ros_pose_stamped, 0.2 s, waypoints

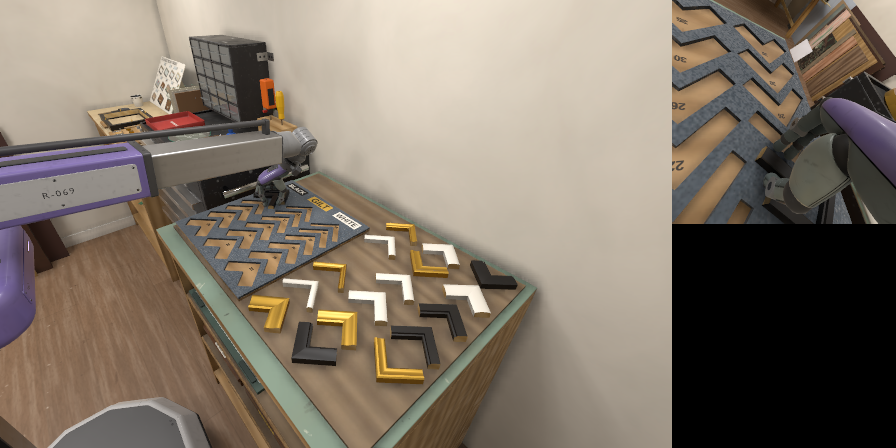R 734 152 38, 2 3 -100, -80 61 0, 26, tips 16 27 122, 23 69 123, 6 68 123, -9 31 78, -18 32 70. Base. Camera 327 -710 590, 51 65 -57, 79 -61 1
pose: {position: {x: 0.7341, y: 0.1519, z: 0.0380}, orientation: {x: -0.444, y: 0.896, z: 0.010, w: 0.015}}
gripper: {position: 0.0262}
thumb: {thumb_x: 0.0159, thumb_y: 0.0271, thumb_z: 0.1218}
index: {index_x: 0.0228, index_y: 0.0685, index_z: 0.1231}
middle: {middle_x: 0.0055, middle_y: 0.0680, middle_z: 0.1228}
ring: {ring_x: -0.0087, ring_y: 0.0313, ring_z: 0.0785}
little: {little_x: -0.0182, little_y: 0.0324, little_z: 0.0704}
base: {forward: 0.0000, left: 0.0000, turn_left: 0.000}

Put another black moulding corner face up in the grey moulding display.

pose: {position: {x: 0.7340, y: 0.1520, z: 0.0378}, orientation: {x: -0.444, y: 0.896, z: 0.010, w: 0.015}}
gripper: {position: 0.0048}
thumb: {thumb_x: 0.0169, thumb_y: 0.0451, thumb_z: 0.1168}
index: {index_x: 0.0227, index_y: 0.0615, index_z: 0.1211}
middle: {middle_x: 0.0055, middle_y: 0.0590, middle_z: 0.1198}
ring: {ring_x: -0.0087, ring_y: 0.0303, ring_z: 0.0745}
little: {little_x: -0.0172, little_y: 0.0314, little_z: 0.0664}
